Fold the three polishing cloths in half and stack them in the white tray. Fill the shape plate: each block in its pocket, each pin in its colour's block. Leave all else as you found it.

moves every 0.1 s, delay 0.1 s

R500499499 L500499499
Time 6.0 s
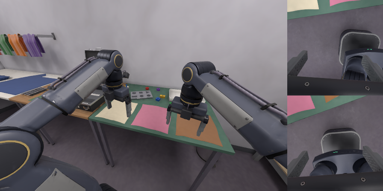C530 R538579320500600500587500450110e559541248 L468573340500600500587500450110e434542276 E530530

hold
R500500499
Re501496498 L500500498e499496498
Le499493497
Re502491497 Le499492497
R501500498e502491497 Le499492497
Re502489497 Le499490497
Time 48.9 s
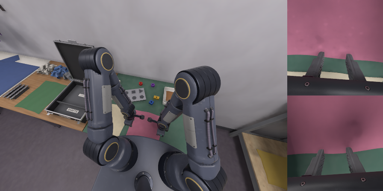C554 R527687301501600500529500596043e534550296 L475686318501600500471500404043e456552326 E514554

hold
hold
L501500499
R501500499 L502500499
hold
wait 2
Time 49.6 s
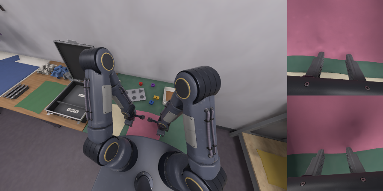C554 R528687302500600500529500596043e534550296 L475686318501600500471500404043e456552326 E514554

R500502499 L500503499
R500506499 L500506499
R499508500499501500500 L500508499
R500508500 L500508499
R500507500 L501508498500500501500
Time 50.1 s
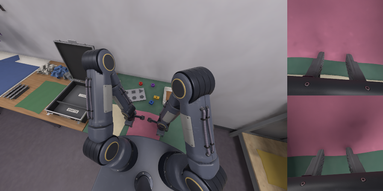C554 R527689302500600499530500596043e533552298 L475689318501600499471500404043e456555329 E514554

R500506499 L501507498
R500504499 L501504499501500500500
hold
hold
hold
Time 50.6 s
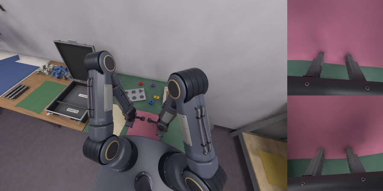C554 R527692302500600499529500596043e530555300 L475692318500600500471500404043e455559332 E514554

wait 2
R500500499
R500501499 L500501499
R500502499 L500502499
L500502499
R500501499 L501502499
R500502499
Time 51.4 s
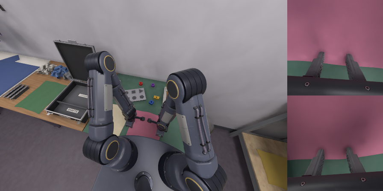C554 R527692302501600499529500596043e530555300 L475692318500600500471500404043e455560333 E514554

hold
R500502499
hold
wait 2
R500502499500500501500
hold
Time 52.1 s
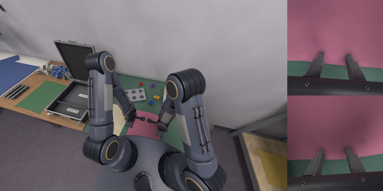C554 R527692302501600500530500596043e529556301 L475692318500600500471500404043e455560333 E514554

hold
hold
R500501499500500500490 L501501499500500500490
R500501499500500500490 L501501499500500500490
R500502499500500500490 L500501499500500500490
hold
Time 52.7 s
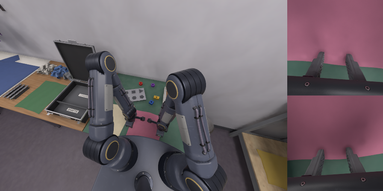C554 R527692302500600500530500596043e529555300 L475692318499600500471500404043e455560333 E514554

L501501499500500500490
R500501499500500500490 L501501499500500500490
R501501499500500500490 L501501499500500499490
R501501499500500501490 L500501499500500499490
R500501499500500501490 L500501499500500500490
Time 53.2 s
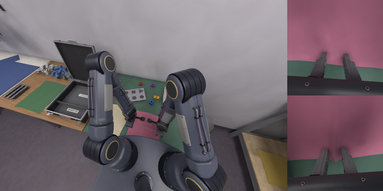C554 R527692302500600500530500596019e529556300 L475692318500600500471500404025e455560333 E514554

R500502499500500500492 L500501500500500500490
R500502499500500500492 L500501500500500500490
R500501499500500500495 L500502499500500500492
L500502499500500500493
L499501498
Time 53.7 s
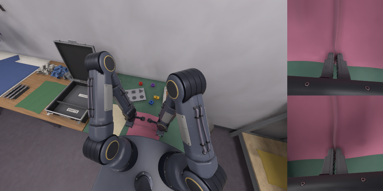C554 R527692302500600500530500596002e529556301 L475692318500600500471500404006e454560333 E514554

hold
R501502499
hold
L500502499500500501495
R500501499
hold
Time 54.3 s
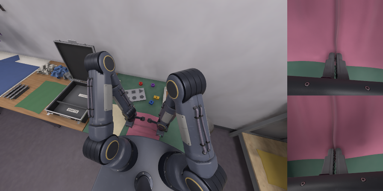C554 R527692302500600500530500596002e529556301 L475692318500600500471501404003e454560333 E514554

L499501499
R500502499
hold
hold
R501501499
L500502499
hold
R500502499
L500501499
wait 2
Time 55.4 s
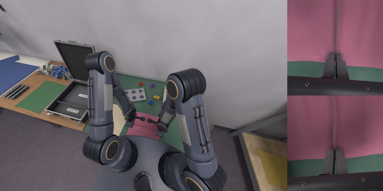C554 R527692302500600500530500596002e529556301 L475692318500600500471500404003e455560333 E514554

R501501499
hold
hold
R500502499
L500502499
hold
hold
R501501499 L500501499
hold
hold
R500502499
hold
hold
R501501499
L500502499
hold
R500502499 L500501499
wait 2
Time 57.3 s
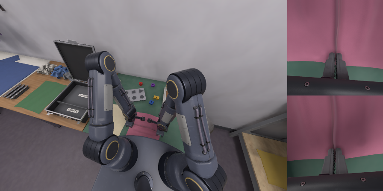C554 R527692302500600500530500596002e529556301 L475692318500600500471500404003e455560333 E514554

hold
R501501499
hold
hold
R500502499
hold
hold
L500502499
R501501499
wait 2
R500497499 L500498499
R501492499 L500492499
R501485499 L499485498
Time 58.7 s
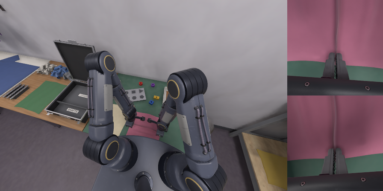C554 R527692302500600500530500596002e530555300 L475692318500600500471500404003e455559332 E514554

R501479499 L499479498
R500476498 L500476500500499500500
R500475498 L501475500
R501475499500499500500 L500475499
R501475500 L499475499
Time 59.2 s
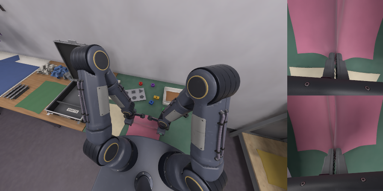C554 R527680302500600500529500596002e541546293 L475680318500600500471500404003e454547321 E514554

R500475499 L500475499
R500475499 L500475499
R501475499 L500475499
R501475499 L500475499
R500477499 L500477499499500500500
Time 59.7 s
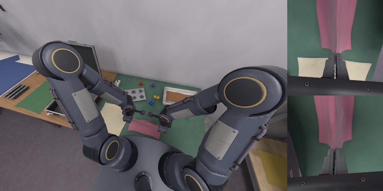C554 R527666302500600500529500596002e554538282 L475666318500600500471500404003e440540308 E514554

R500478499 L500478499
R500483499 L500483499
R500488500 L500488499
R500494500 L500494499
hold
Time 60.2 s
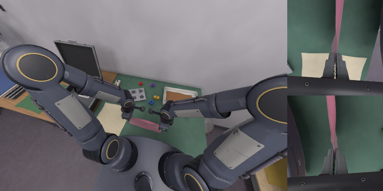C554 R527657302500600500529500596002e562534273 L475657318500600499471499404003e433536298 E514554

hold
hold
hold
hold
hold
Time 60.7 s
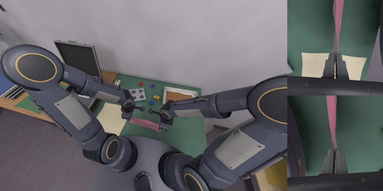C554 R527657302500600500529500596002e562534273 L475657318500600499471499404003e433536297 E514554

hold
hold
hold
hold
hold
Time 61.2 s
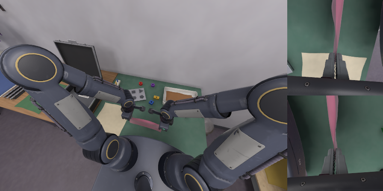C554 R527657302500600500529500596002e562534273 L475657318500600499471499404003e433536297 E514554

hold
hold
hold
hold
hold
hold
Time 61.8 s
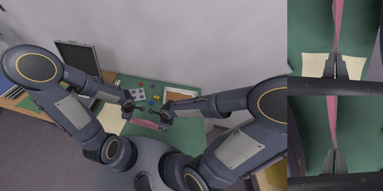C554 R527657302500600500529500596002e562534273 L475657318500600499471499404003e433536297 E514554

hold
R503499501 L503499502
R506498504 L506497505501500500500
R509496507501499499500 L508496507
R511495509 L510496508501499500500
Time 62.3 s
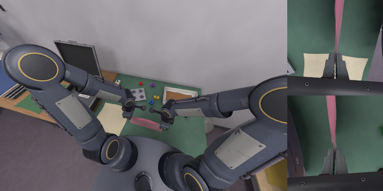C554 R529657304500600500529500596002e563534273 L477656319500600500471500404003e433536298 E514554

R513495511502500499500 L513495510502499500500
R515495514 L516494513
R518493516502499499500 L518493515502500499500
R521492518502499499500 L520492518503500499500
R523491521503499499500 L522491520503499499500
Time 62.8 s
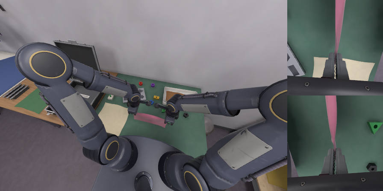C554 R537653311501600503527497596002e567534271 L485654327501600503472503404003e436537302 E514554

R524491522 L524491521503499499500
R525491523502500499500 L525491521503499499500
R525491524503500499500 L526490522
R525491523503499499500 L525491522503499500500
R526491524503499499500 L525492522503499499500
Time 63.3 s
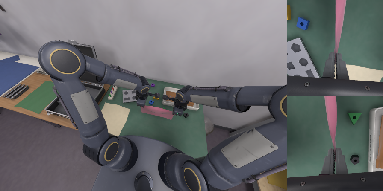C554 R550649324502600507526492596002e573535270 L498649338502600507474507404003e443539308 E514554

R526493524503499499500 L526494523503499499500
R525496524503499499500 L525495523503500499500
R525498524503499499500 L525497523504500499500
R525498524503500499500 L525499523504499499500
R526499524503500499500 L526500523503499499500
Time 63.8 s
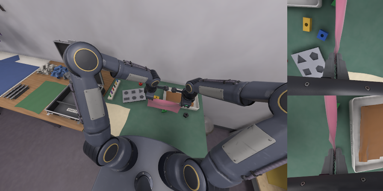C554 R564647337503599512524488596002e577537272 L512647351503599513475513404003e451543315 E514554

R527499524504499499500 L526499523503499499500
R526499524504499499500 L526499523503500499500
R525499524503500499500 L525499523503500499500
R525499524503500499500 L525499523503499499500
R526499525503499499500 L526499523504499499500
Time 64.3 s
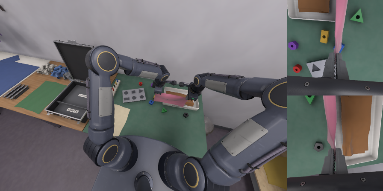C554 R579646351505598517524482596002e581541277 L526647364504598517476518404003e462549322 E514554

R526499524503499499500 L525499523504499499500
R525499524503499499500 L525499523503500499500
R525499524503500499500 L525500523503500499500
R525499524503500499500 L526500523504499499500
R525499524504499499500 L525499523
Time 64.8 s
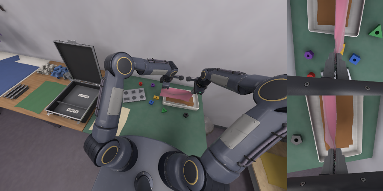C554 R593647364506597522522477595002e586548283 L541647377505597522478523405003e474557327 E514554

R525499524504499499500 L524499523503500499500
R525499524503500499500 L525499523504500499500
R524499524503500499500 L524500523504499499500
R522502525503499499500 L521503524503499499500
R518505525 L517506524
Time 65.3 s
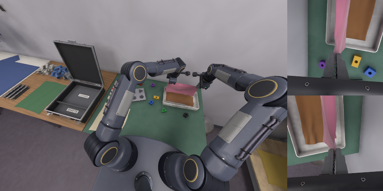C554 R607647378507596527521472594002e591556290 L554647390506596528479528406003e487569330 E514554

R513510523502500500500 L512510523
R507513520 L507513519501500499500
R504515515 L503515514
R501515510500500499500 L501515510
R500514506 L500515506
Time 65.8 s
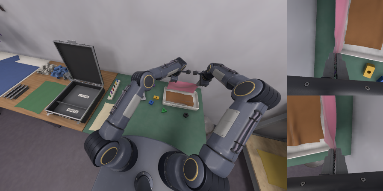C554 R612654389506596529520470593002e593567299 L560654400506596529480529407003e496584333 E514554

R500512503 L499513503501500500500
R500511501 L499511501
R499508500 L499508500
R499504500
L498501499
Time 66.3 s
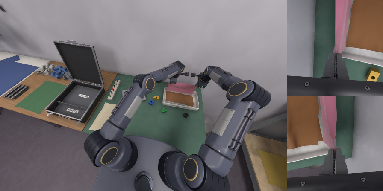C554 R613660390507596529520470593002e593572302 L560660402506595529479530407003e498589334 E514554

hold
hold
hold
hold
R498498499 L498498499
